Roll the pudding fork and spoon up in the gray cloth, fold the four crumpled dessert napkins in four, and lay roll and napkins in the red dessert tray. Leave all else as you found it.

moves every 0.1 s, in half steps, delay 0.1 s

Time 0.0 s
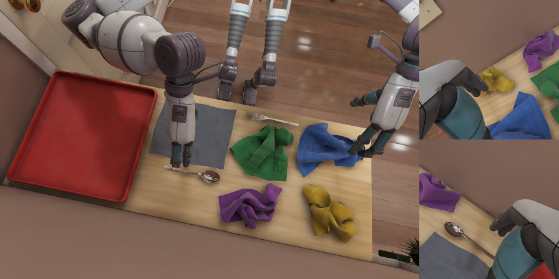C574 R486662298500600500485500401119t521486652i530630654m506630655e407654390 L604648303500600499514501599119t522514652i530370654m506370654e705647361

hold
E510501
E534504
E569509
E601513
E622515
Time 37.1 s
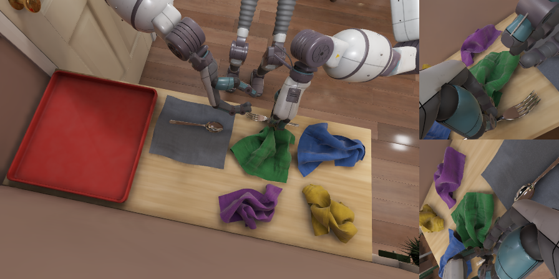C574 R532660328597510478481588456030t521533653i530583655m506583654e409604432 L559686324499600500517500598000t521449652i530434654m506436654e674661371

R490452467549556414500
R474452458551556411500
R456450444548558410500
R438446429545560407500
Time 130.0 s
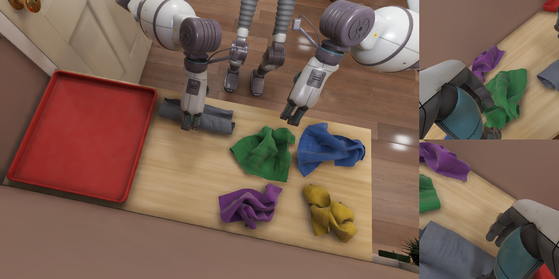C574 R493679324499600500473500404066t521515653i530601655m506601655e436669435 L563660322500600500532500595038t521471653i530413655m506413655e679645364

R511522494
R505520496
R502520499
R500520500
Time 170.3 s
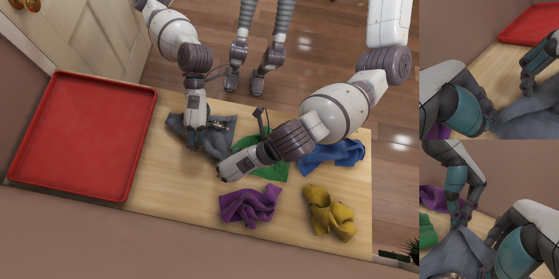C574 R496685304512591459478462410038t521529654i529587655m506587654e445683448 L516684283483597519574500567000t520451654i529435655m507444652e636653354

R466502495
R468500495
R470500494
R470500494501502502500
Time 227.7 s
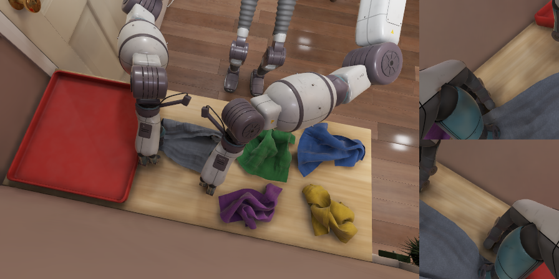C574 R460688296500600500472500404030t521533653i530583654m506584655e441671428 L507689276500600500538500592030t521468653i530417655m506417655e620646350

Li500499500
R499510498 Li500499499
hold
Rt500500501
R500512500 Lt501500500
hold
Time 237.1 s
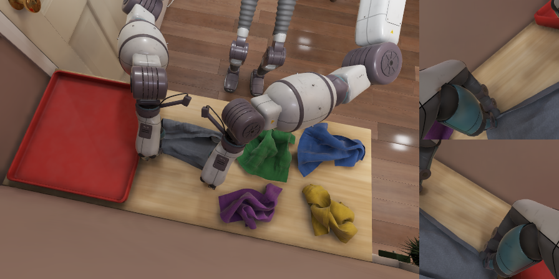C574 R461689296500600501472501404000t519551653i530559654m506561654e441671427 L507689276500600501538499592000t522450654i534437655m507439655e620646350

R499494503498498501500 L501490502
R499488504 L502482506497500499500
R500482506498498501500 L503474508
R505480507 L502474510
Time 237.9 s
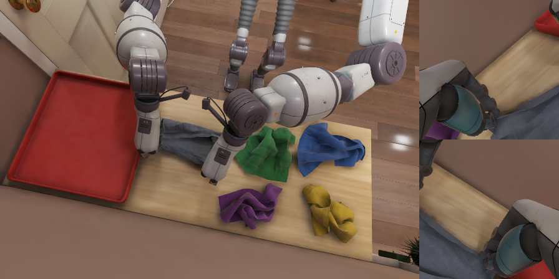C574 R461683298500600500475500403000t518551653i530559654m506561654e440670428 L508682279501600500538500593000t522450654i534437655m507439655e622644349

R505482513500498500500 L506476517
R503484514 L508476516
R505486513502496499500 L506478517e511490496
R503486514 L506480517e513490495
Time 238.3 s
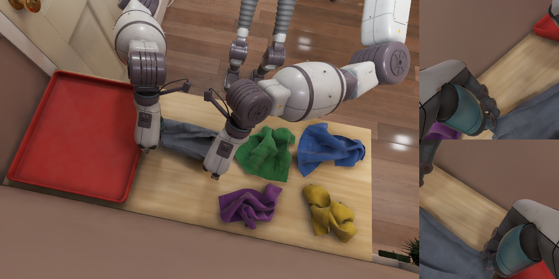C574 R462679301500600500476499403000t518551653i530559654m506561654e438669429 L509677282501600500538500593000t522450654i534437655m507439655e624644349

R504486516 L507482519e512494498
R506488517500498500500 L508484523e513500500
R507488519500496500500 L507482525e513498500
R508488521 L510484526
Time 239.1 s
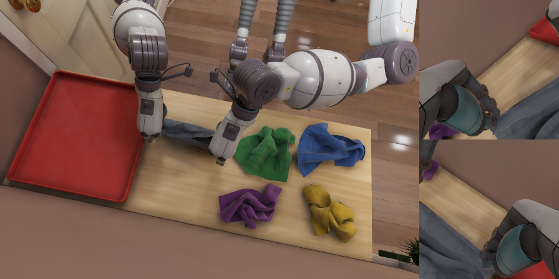C574 R464674308500600500480500402000t518551653i530559654m506561654e435668433 L512670291500600499538500593000t522450654i534437655m507439655e629643348

L503496508
R501500502
hold
hold
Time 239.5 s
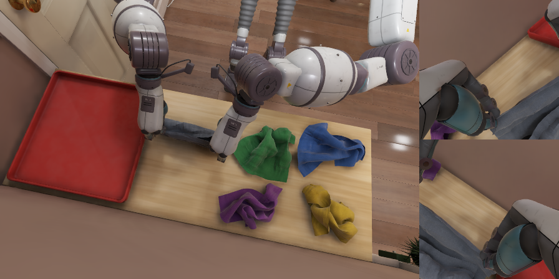C574 R464674309499600500480500402000t518551653i530559654m506561654e435668434 L512669293501600500538500593000t522450654i534437655m507439655e630643348

hold
R502496506 L501496508
R504494511502498499500 L503492514
R506490515 L507488519501498502500
R504490518500498500500 L508486521
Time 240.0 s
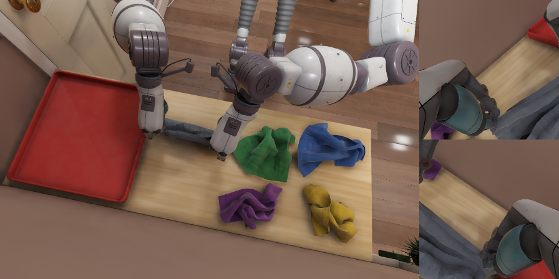C574 R465673310500600500481500402000t518551653i530559654m506561654e434667434 L513668294501600500538500593000t522450654i534437655m507439655e630643348

R505490519500498500500 L508488523
R505494519 L506492523
R505496519500498500500 L507498525
R505502519 L506500523e511500502
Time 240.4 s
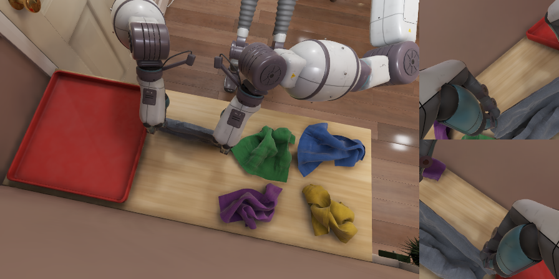C574 R466671314500600500482500402000t518551653i530559653m506561654e433667436 L514666299500600500537500593000t522450654i534437655m507439655e632643349

R505504519502498499500 L507502525e513500502
R508506521 L506504523
R506508521500498500500 L507508525
R505508519500498500500 L508508523
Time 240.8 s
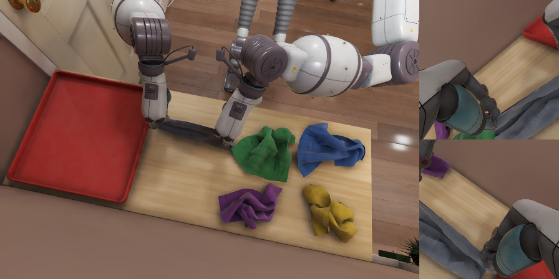C574 R467672318500600501483501401000t518551653i530559653m506561654e432667440 L515666304500600500537500593000t522450654i534437655m507439655e634644349

R505510519500498500500 L506508523
R505510519500498500500 L506512523
R503514520500498500500 L506516523
R502516518 L506520523500498500500
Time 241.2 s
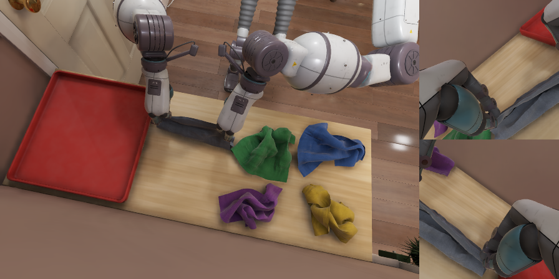C574 R468674322500600500485500401000t518551653i530559653m506561654e431668444 L517668308500600500537500593000t522450654i534437655m507439655e636646351

R504518516502498499500 L506520521
R506518515 L504522522500498500500
R505516513 L505524519
R503516514 L505524519502498499500
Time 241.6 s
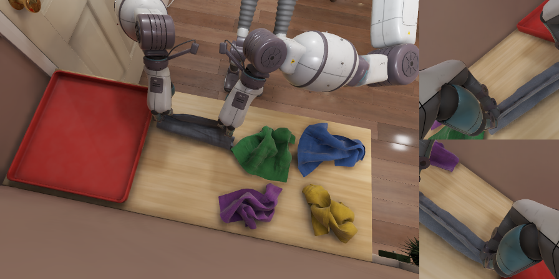C574 R469677325500600501486501401000t518551653i530559653m506561654e431669448 L518672313499600500536500593000t522450654i534437655m507439655e638650352

R502516512 L504524518
R502516512 L504526516500498500500e507510506
R503516508 L503526514
R502514506 L504522511500498500500
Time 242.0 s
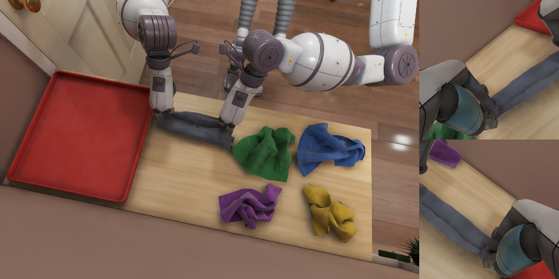C574 R470681328500600501486501401000t518551653i530559653m506561654e431670451 L519677317500600500535500594000t522450654i534437655m507439655e639653354

R501512504 L503522509
R501514504 L502522506
R501514504 L499520504
R501512502 L499518504
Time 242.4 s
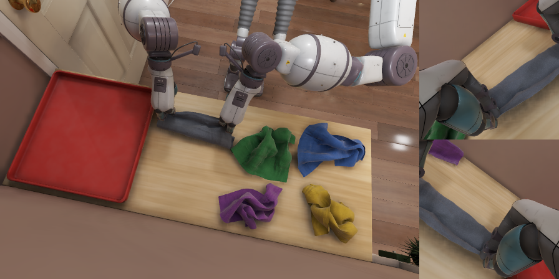C574 R470683329500600501486501401000t518551653i530559653m506561654e431670453 L519682318500600500534500594000t522450654i534437655m507439655e640655356

R501510502 L501516502
R501510502 L501516502
R501510502 L501512502
L501510502
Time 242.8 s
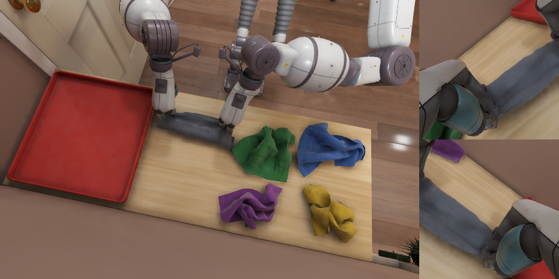C574 R470686329500600501486501401000t518551653i530559653m506561654e431671454 L519685319500600500534500594000t522450654i534437655m507439655e641657357

R500502500
hold
hold
hold
R501502502498500501500 L501502502
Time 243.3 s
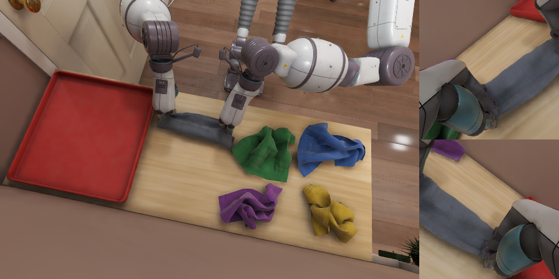C574 R470686329500600501486501401000t518551653i530559653m506561654e431671455 L520687319500600500534500594000t522450654i534437655m507439655e641657357

R501504504
R502504506 L501504504
R500504506499500498500 L502504506497500499500
R501504508 L502506506
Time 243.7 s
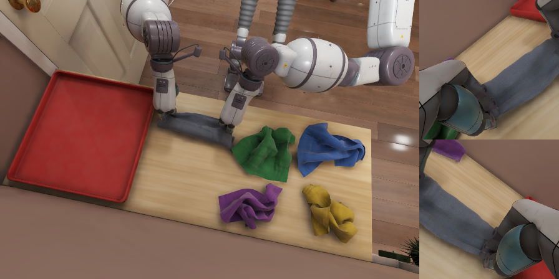C574 R471687330500600500486500401000t518551653i530559653m506561654e431672456 L520687320500600500534500594000t522450654i534437655m507439655e641658357

R501504508498500501500i499487495 L500504506
R502502510t505518493i499492496m501496497 L501504508t502480492i496512495m499504497
R502502510t504509498i500499500m500499499 L502502510t500490496i496506497m499500498
R502500512t503498500i500506500m500506500 L504502511t500501499i498497500m499493500e506496498
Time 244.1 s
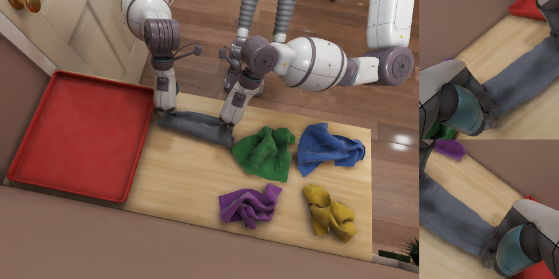C574 R471688332500600499486499401000t519552653i530561654m506562654e431672459 L520688321500600499534501594000t521450654i532436655m506439654e642659358

R502500512t503499500i500505500m500503500 L504500511t500499500i498499500m500496501
R500500513t503495501i500506500m500507500 L504500511t502502500i498496500m500493501
R502500512t503498501i500502500m500502500 L502500512m500497500
R502500510t501496500i500504500m500504500 L504500511t502505500i498494499m500495500
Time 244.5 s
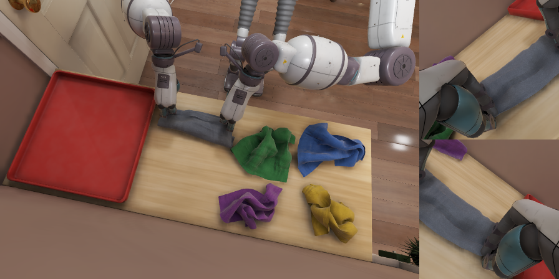C574 R471688334500600499486499401000t521549653i530567655m506567654e430672460 L521688323500600499534501594000t521451654i530433655m506433655e642658358

R501500508t500494500i500506500m500506500 L503500509t501508500i499491499m500493500
R500494506t500491500i500510500m500509500 L503494508t500510500i500490500m500491500
R499488504t500489500i500511500m500510500 L502486506502498499500t499510500i501491501m500490500
R499478503500504500500m500507500 L501476504
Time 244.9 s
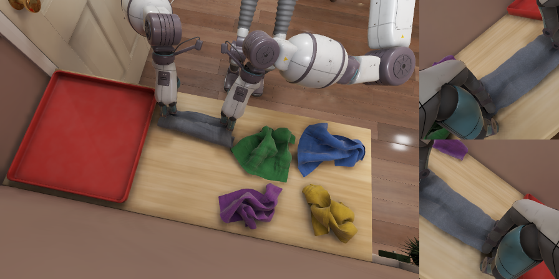C574 R471687336500600499486499401012t521542653i530574654m506575654e430671462 L521687325500600499534501594015t522460653i529423654m506425655e643659358

R499472503 L503470501500496500500
R499472503502504499500 L503470501t500501500m500499500
R499476503 L501476502500496500500
R499486503500502500500 L501486502
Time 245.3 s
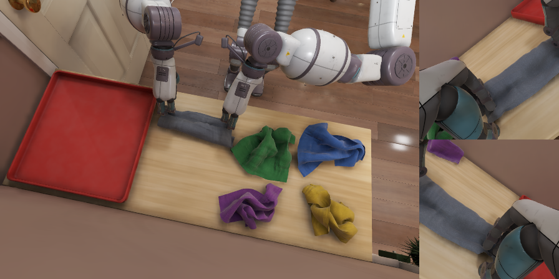C574 R471682336500600499483499401024t521536653i530580654m506580654e429670460 L522682326500600499532501595024t521464653i530420655m506419655e642657357

hold
R500500500
hold
hold
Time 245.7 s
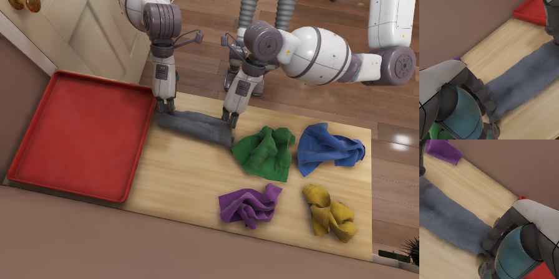C574 R471680337500600499483499402024t521536653i530580654m506580654e429670460 L522680326500600500531500595024t521464653i530420655m506419655e641657357

R498500494t500496500i500503500m500504500 L500498494t500502500i500497500m500498500
R496496489500502500500t500493500i500507500m500507500 L502496487t500506500i500494500m500494500
R493494481t500490500i500510500m500510500 L503492478t500509500i500491500m500491500
R492494479502504499500t500489500i500511500m500511500 L503492473t500511500i500489500m500489500e504484492
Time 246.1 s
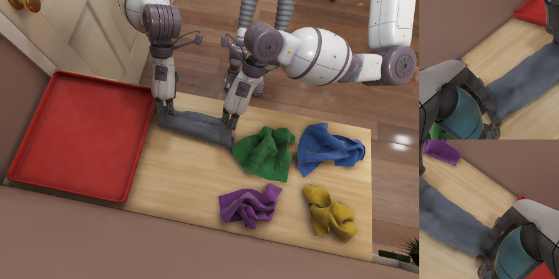C574 R470680335500600499482499402033t521531653i530585654m506585654e429670458 L522680324500600500531500595031t521468654i530416655m506416655e641656357

R491492476t500488500i500511500m500511500 L504492469t500512500i500489500m500489500
R490490474500504500500t500490500i500509500m500509500 L505492468t500512500i500489500m500489500
R490490472500504500500 L505492466t500509500i500491500m500491500
R490490472500504500500 L505490466
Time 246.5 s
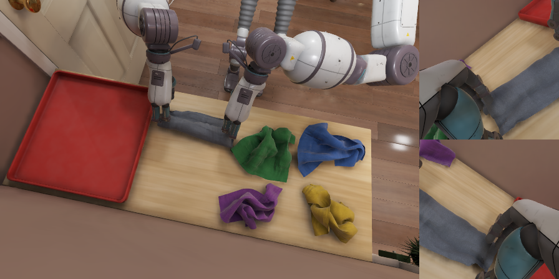C574 R469678330500600500480500402058t521518653i530597654m506598654e430669454 L523678318500600500531500595059t521481654i530403655m506402655e642654355

R490490472500504500500 L504490464
R492492473 L505490466
R492492473500504500500 L504490469
R492492477 L503492473
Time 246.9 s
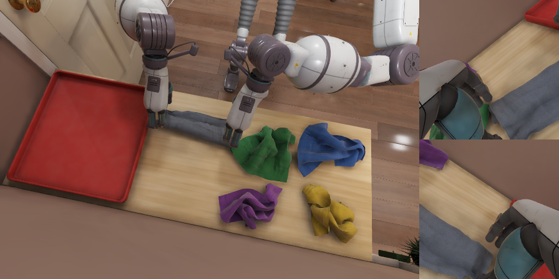C574 R467677325500600500478500403061t521517653i530599654m506599654e431669448 L524676311500600500531500595066t521485654i530399655m506399655e642652354

R491492482 L502494476
R493494486500502500500 L502496482e502488495
L500498489
R499498496 L501498496
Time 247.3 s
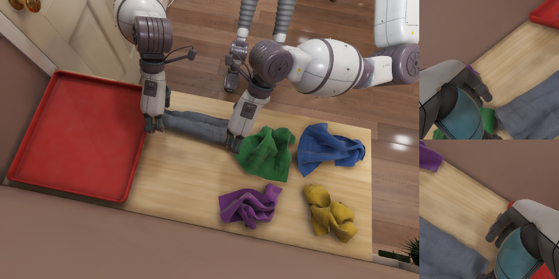C574 R465675321501600501476501403061t521517653i530599654m506599654e432669444 L524675307500600500531500595066t521485654i530399655m506399655e642650353

hold
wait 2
Lt500504500i499496500m500506498
Lt501512501i497487501m501522486
Lt500521500i494479500m502539465
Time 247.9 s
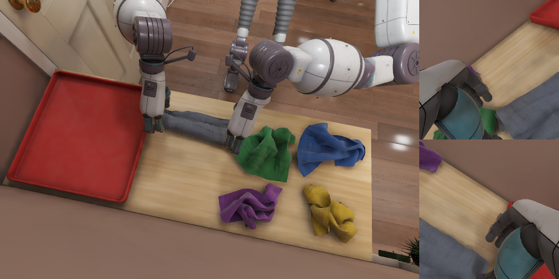C574 R465675321501600500476501403061t521517653i530599654m506599654e432669444 L524675307500600500531500595067t521486654i529397655m506402654e642649353

Lt500524499i493480499m502540449
Lt500518498i495485497m503522456
Lm502509473
hold
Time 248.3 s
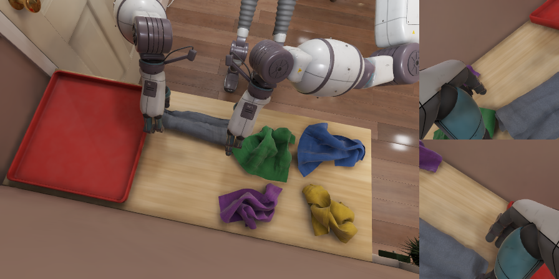C574 R465675321501600500476500403061t521517653i530599654m506599654e432669444 L524675307500600500531500595083t521512652i522373654m508444600e642649353

Lm500502495
Rt500503500i500498500m500498500 Lt500494501i500501500
Rt500505500m500499500 Lt500491501i499504501
R500502500t501511500i500495500m500497500 Lt500488501i499507502
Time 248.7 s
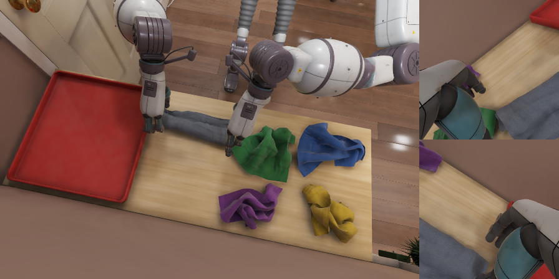C574 R465675321501600500476500403060t521518653i530598654m506598654e432669444 L524675307500600500531500595081t521511653i522372653m508446593e642649353

Rt500501500i500499500m500499500 L497502499t500489500i500509501
R500504500m500499500 L497504499t500489500i500511501
R499504498i500501500 L497504499t500489500i500511500
L497504499500498500500t500489500i500510500
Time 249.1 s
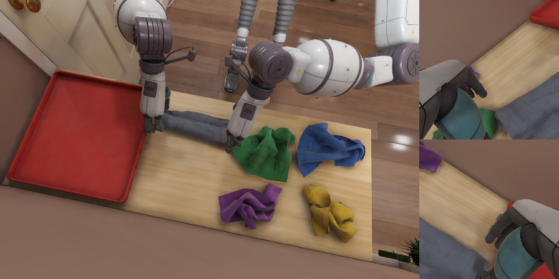C574 R465676321501600500476501403054t521521653i530596654m506597654e432669444 L524675306500600500531500595061t522496653i521384655m508446593e642650353

R500504500499502503500 L497504497i500511500
R498504501 L497504497t500494500i500511500
R498506501 L497504497t500496500i500504500
L496504499500498500500t500497500i500504500
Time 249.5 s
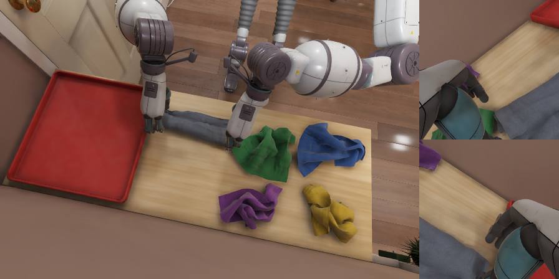C574 R465676321499600500475500403056t521520653i530596654m506597654e432669444 L523676306500600500530500595045t522487653i521397655m508446593e641650353

R500504500 L496506499t500498500
R500504500 L495504498t500490499i501511499m500500497
R498506501 L497504497t500499500i500501500m500499500
R498506501 L497504497t500501500i500499500
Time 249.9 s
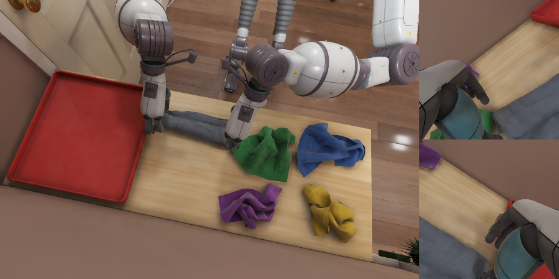C574 R465677321499600500475500403056t521520653i530596654m506597654e432669444 L522677305500600500529500596036t522481653i522403654m508446591e640650353

L497504499500498500500m500500502
R500504500500502500500 L497504499
R500504500 L497504497
R498506501 L497504497
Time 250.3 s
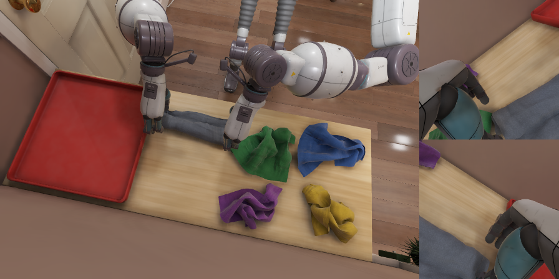C574 R464678321500600500474500403056t521520653i530596654m506597654e433670445 L522678305500600500528500596041t522484653i522400655m508446593e639651353

L497504499
R497502499 L497504499500498500500
R500502500
hold
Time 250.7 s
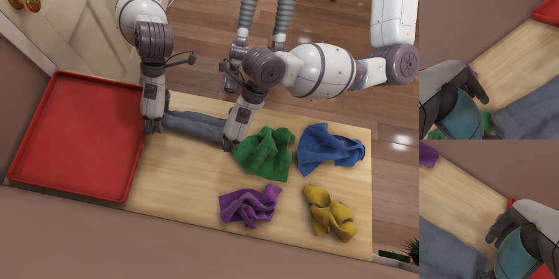C574 R464679321500600500474500403056t521520653i530596654m506597654e433670445 L521679305500600500528500596041t521484653i522400655m508446593e639651353

R500502500 L500502500
hold
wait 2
R500504500 L500504500
R500510500 L498510501500498500500
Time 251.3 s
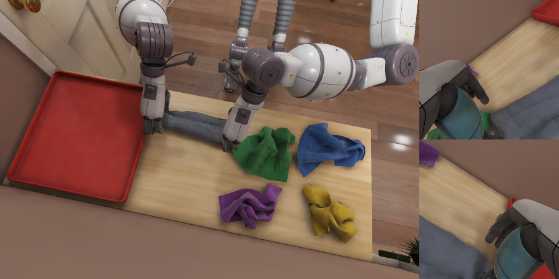C574 R464679321499600500474500403056t521520653i530596654m506597654e433670445 L521679305500600500528500596041t522484653i522400655m508446593e638651353

R500516500 L498516501502496499500
R500518500 L498518501500496500500
R500520500 L499520498500496500500
R501522502 L497522499500496500500
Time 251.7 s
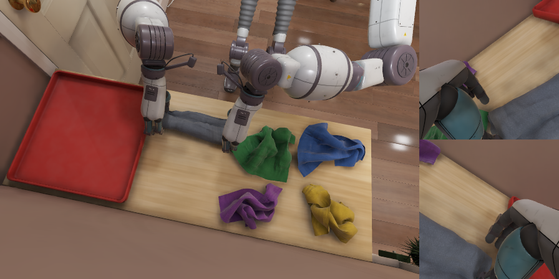C574 R464682321499600500474500403056t521520653i530596654m506597654e433671446 L521682305500600500526499597041t522484653i522400655m508446593e638653354

R501522502 L497522499500494500500
R500520500 L498522501
R500516500 L500518500500496500500e501504502
R500512500 L500514500
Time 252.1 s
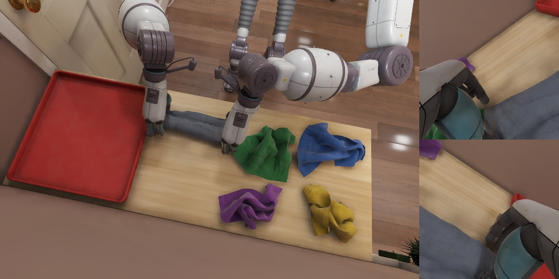C574 R464686321500600500474500403056t521520653i530596654m506597654e434672448 L521686305500600500523499597041t522484653i522400655m508446593e637655355

hold
R500502500
hold
hold
Rt500504500i500497500m500497500 Lt500495500i500503500
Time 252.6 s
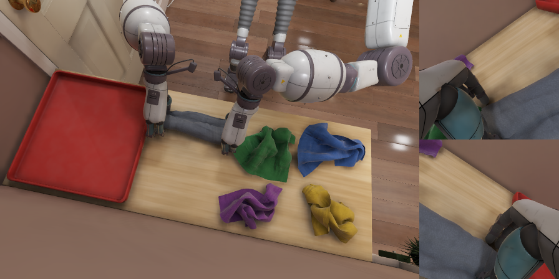C574 R464688321499600500474500403056t521520653i530596654m506597654e434673449 L521688305500600501522499598041t522484653i522400655m508446593e637655355

Rt500505500i500495500m500495500 Lt500494500i500505500
Rt500505500m500495500 Lt500494500
Rt500504500i500495500m500495500 Lt500496500i500505500
Rt500504500i500495500m500495500 Lt500497500i500505500
Rt500504500m500495500 Lt500497500i500505500
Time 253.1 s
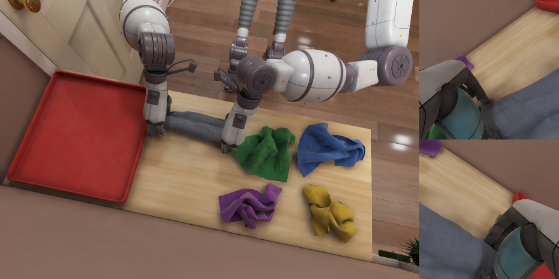C574 R464688321499600500474500403046t521525653i530591654m506591654e434673449 L521688305500600501522499598033t522478653i522405655m508446593e637655355

Rt500504500i500495500m500495500 Lt500497500i500505500
Rt500504500i500495500m500495500 Lt500497500i501505500
Rt500504500m500495500 Lt500496500i501505500
Rt500504500i500495500m500495500 Lt500496500i501505500
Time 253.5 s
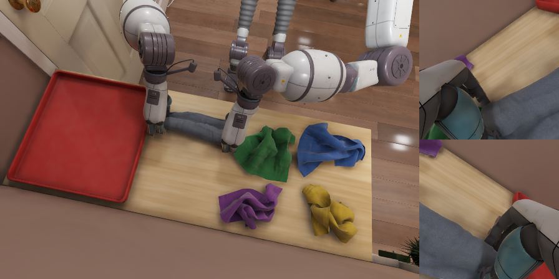C574 R464688321499600500474500403035t522529653i530585654m506585654e434673449 L521688305500600501522499598026t521475653i522410655m508446593e637655355

Rt500505500i500495500m500495500 Lt500496500i500505500
Rt500505500m500495500 Lt500496500i500505500
Rt500505500i500495500m500495500 Lt500496500i500505500
Rt500505500i500495500m500495500 Lt500496500i501505500
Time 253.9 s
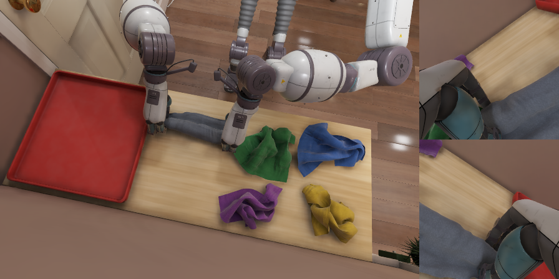C574 R464688321499600500474500403024t522534653i530580655m506579654e434673449 L521688305500600501522499598019t521471653i523416655m508446593e637655355

Rt500505500i500495500m500495500 Lt500496500i501505500
Rt500505500i500495500m500495500 Lt500496500i501505500
Rt500505500i500495500m500495500 Lt500496500i500505500
Rt499505500i500495500m500495500 Lt500496500i500505500
